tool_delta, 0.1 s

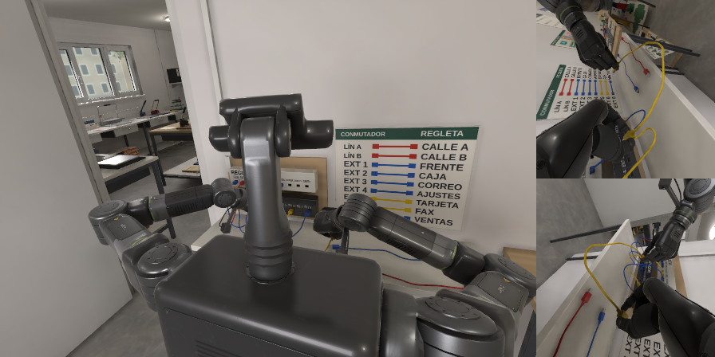R 150 484 715, 34 77 54, -85 0 53, 3, tips 15 34 125, 15 60 127, 7 43 70, -10 41 63, -22 40 57. L -36 475 828, 17 75 63, -97 1 25, 2, tips 16 -35 124, 16 -58 125, 7 -45 63, -10 -43 56, -22 -42 51. Base. Camera 1456, -4 36 93, 99 10 0

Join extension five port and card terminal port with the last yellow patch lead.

R511550500492500491497t500504499i500496499m500500501r500500501l501500501 L487524521508498509498t502483494i503517493m500500500r500501500l501500500 B500500500
